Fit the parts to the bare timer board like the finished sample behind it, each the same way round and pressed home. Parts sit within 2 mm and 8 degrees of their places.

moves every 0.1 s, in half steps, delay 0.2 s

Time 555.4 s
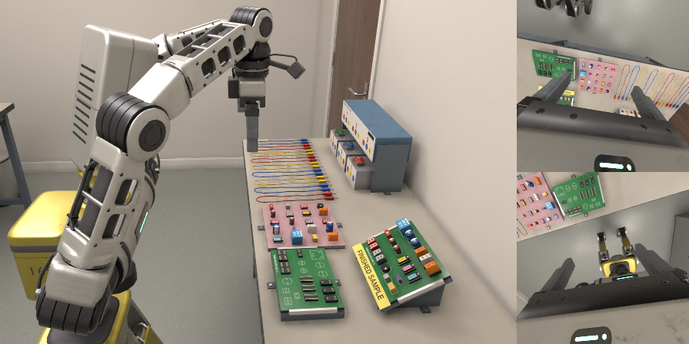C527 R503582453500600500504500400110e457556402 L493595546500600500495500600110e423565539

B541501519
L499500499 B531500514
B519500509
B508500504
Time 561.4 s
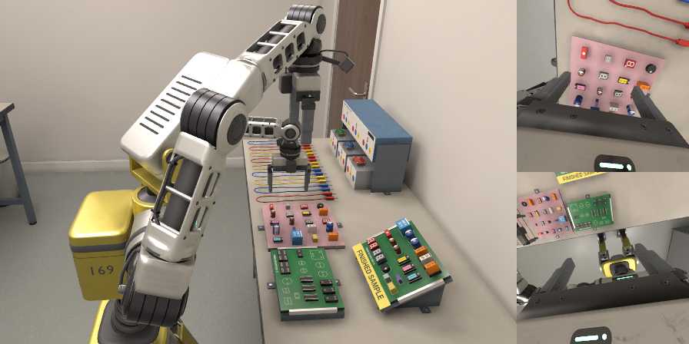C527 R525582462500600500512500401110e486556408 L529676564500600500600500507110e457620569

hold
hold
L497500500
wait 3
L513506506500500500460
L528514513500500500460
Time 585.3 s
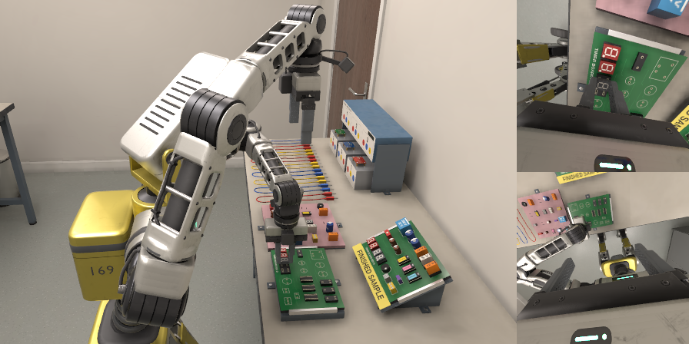C527 R525582462500600500512500401110e486556408 L522690489500600500600500507023e494621554

L500502500
L500504500
L500506500
L500512500
L500520500
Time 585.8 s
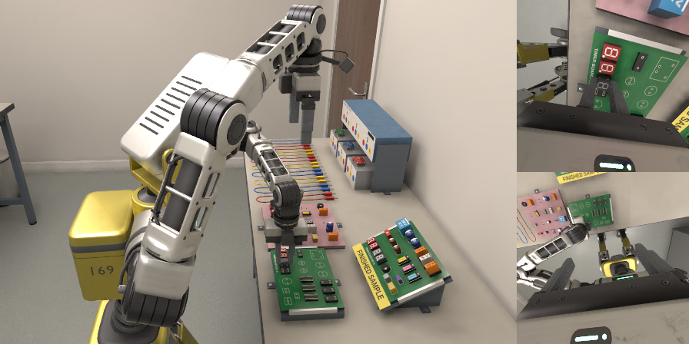C527 R525582462500600500512500401110e486556408 L522691489500600500600500507023e494622554

L500526500
L500530500
L500528500
L500532500
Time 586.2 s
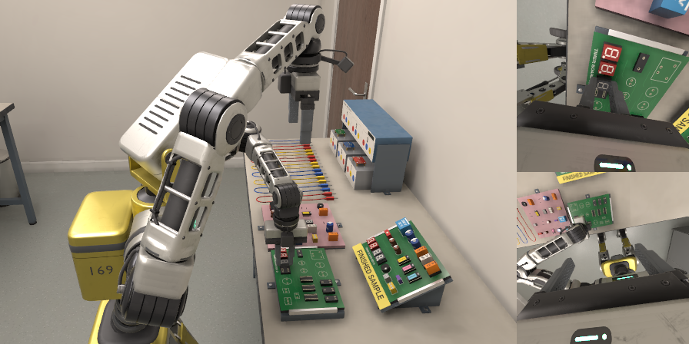C527 R524582462500600500512500401110e486556408 L522692489501600500600499507023e495623554

hold
L500530500
L500522500
L499512502e503500500
L500504500e500494500
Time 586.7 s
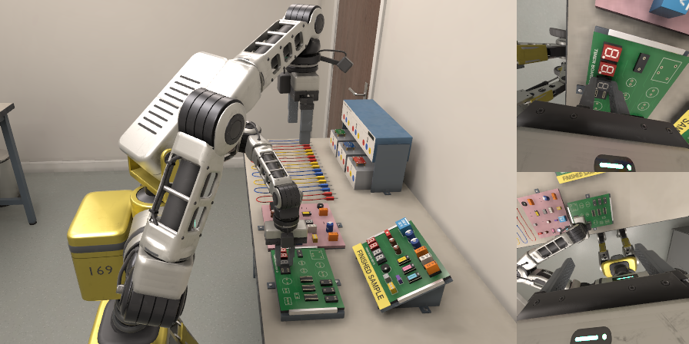C527 R524582461500600500512500401110e486556408 L522692489501600500600499507023e495623554

L500500500
L500498500
hold
hold
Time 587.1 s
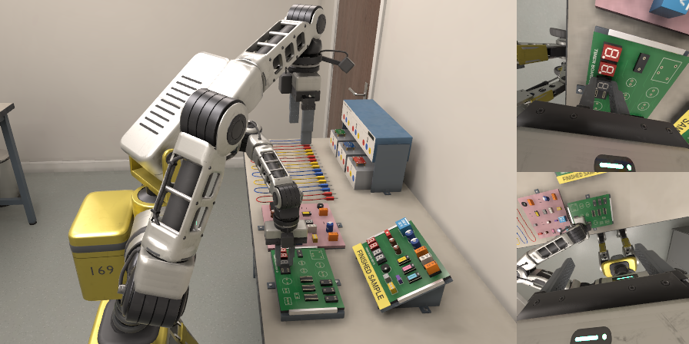C527 R525582461500600500512500401110e486556408 L522692489500600500600500507023e495622554

L500498500500500500510
L500498500500500500507
hold
hold
L500492500500498500500
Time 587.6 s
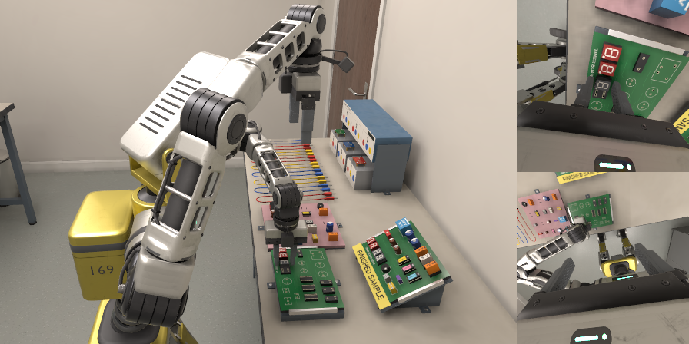C527 R525582462500600500512500401110e486556408 L522692489501600500600499507030e495622554

L500476503
L504470511500486500500
L509476521500468500500
L514486533499448502500
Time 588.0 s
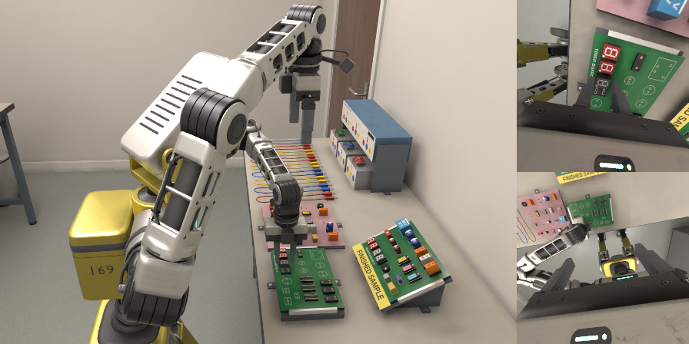C527 R525582462500600500512500401110e486556408 L523689489501600500600499509030e494621554

L519494545499430502500
L523500554500418500500
L523500556500416500500e467496520
L523500556500414500500
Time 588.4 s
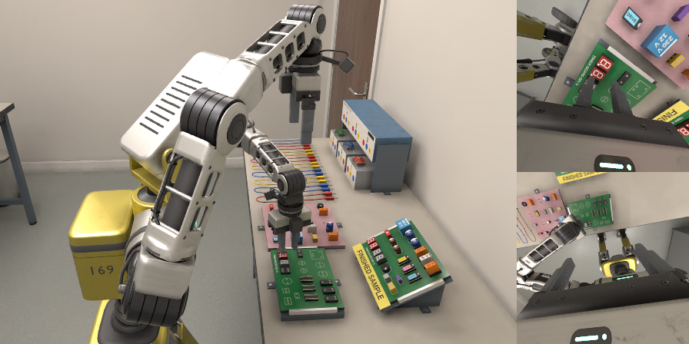C527 R525582462500600500512500401110e486556408 L526686497500600500587500550030e489620557

L524500558500414500500
L523500556500414500500
L523500556500414500500
L524500555500414500503e482500508
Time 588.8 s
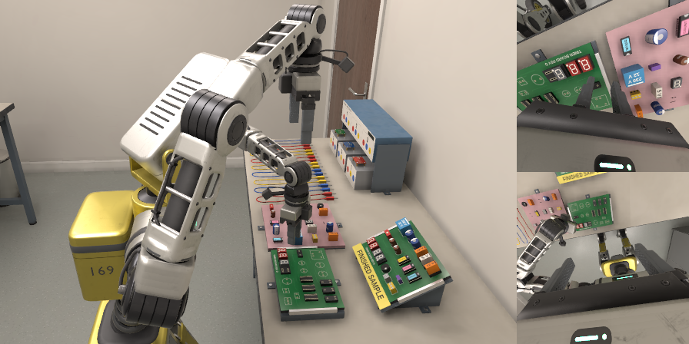C527 R525582461500600500512500401110e486557408 L531686510500600500540500592030e483620561

L524500555500414500500e488498505
L523500556500414500500e489496504
L523502556500414500500
L523500556500414500500
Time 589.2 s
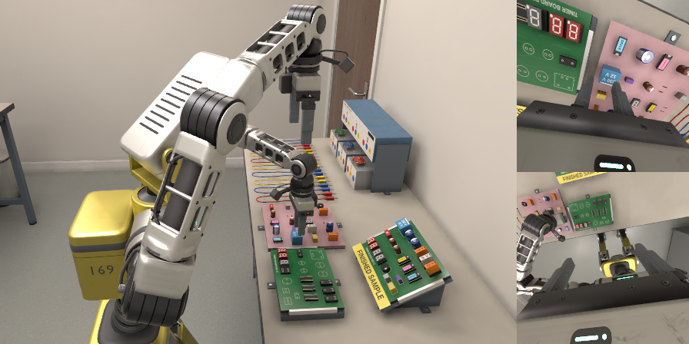C527 R525582462500600500512500401110e486556408 L536686521500600500476500597033e478620563

L523500556500414500500
L523500556502414501500
L524500555502414501500
L523502554501418498500e501494498
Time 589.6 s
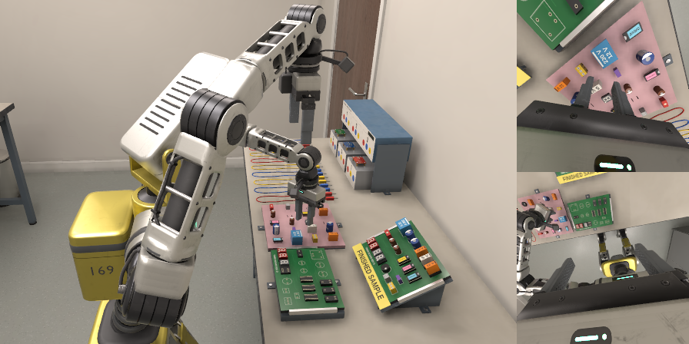C527 R525582462500600500512500401110e486556408 L541686534500600499423500563033e476621564

L521506552501422498500
L517510541500434500500
L512522529500454500500
L507528516501476498500
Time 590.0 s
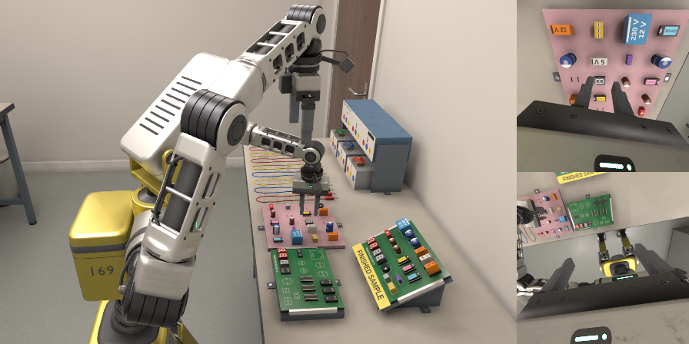C527 R525582462500600500512500401110e486557408 L546687545500600500400500509033e477620564

L502526507501490498500
L500520500500498500500
L500514500
L500508500500502500500
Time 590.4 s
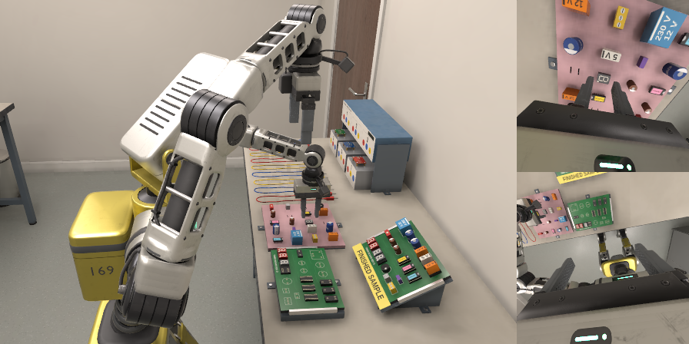C527 R525582462500600500512500401110e486557408 L547692548500600500400500492033e478622564

hold
hold
hold
L500510500
L500518500
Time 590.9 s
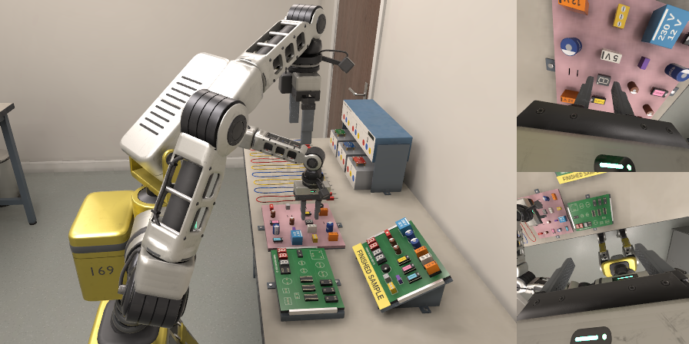C527 R525582462500600500512500401110e486557408 L547693548500600500400500493033e478623564

L500520500
L501516498
L501510498
L500504500500500500466
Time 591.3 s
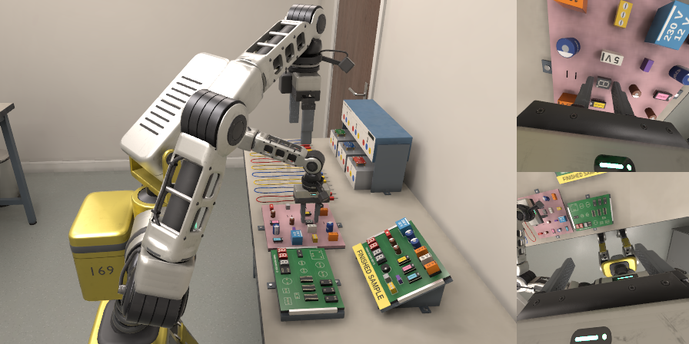C527 R525582462500600500512500401110e486557408 L547697548500600500400500493033e479624563

hold
hold
hold
L500498500
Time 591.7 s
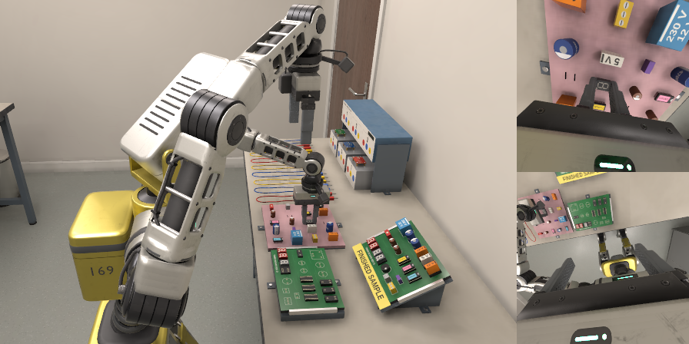C527 R525582462500600500512500401110e486557408 L547698548500600500400500493023e479624563

L500484500
L500468497500506500500
L496456483500522500500
L488452468500542500500
L482460453500564500500
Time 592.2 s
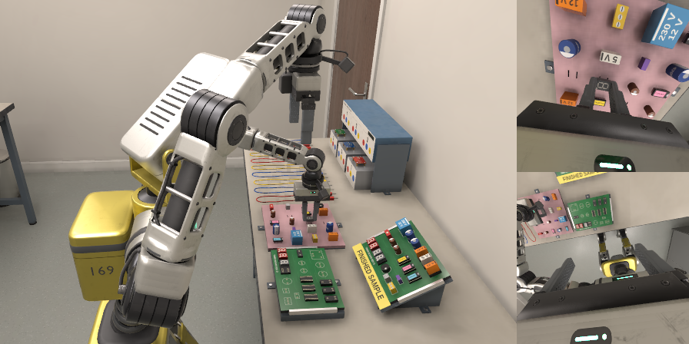C527 R525582462500600500512500401110e486557408 L547693547500600500400500496023e478623564

L479474442500580500500e497486500
L478486436500588500500
L477492435500590500500
L475498434499590502500
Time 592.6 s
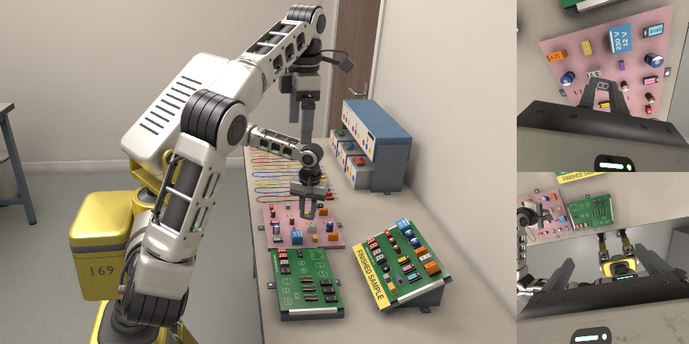C527 R525582462500600500512500401110e486557408 L543686537501600500411500545023e477621564

L475500434500590503500
L477500435502590501500e516496493
L477500435500590500500e518492492
L477500435500590500500e522494490
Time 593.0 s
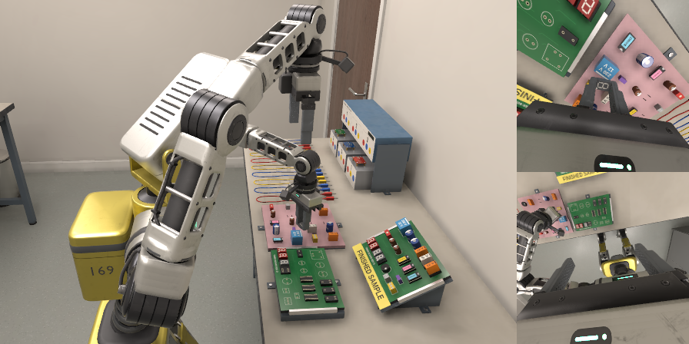C527 R525582462500600500512500401110e486557408 L538685523500600500458500591023e478621563

L477500435499590502500e523496488
L477500435499590502500
L475502437500590500500
L477500435500590500500
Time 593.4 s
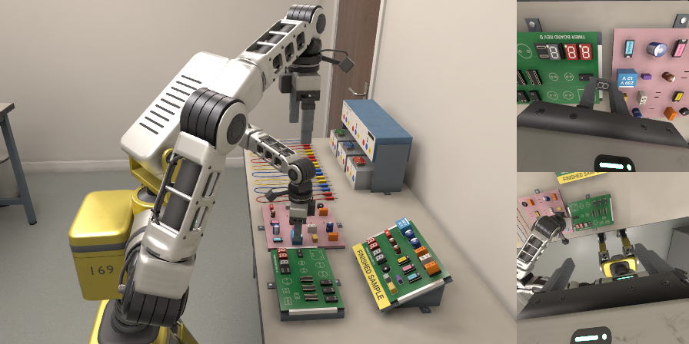C527 R525582462500600500512500401110e486556408 L532685509500600500524500597023e483619561

L477500435500590500500
L477500435500590500500e539494473
L477502438500588500500e540492469
L480508446500576500500
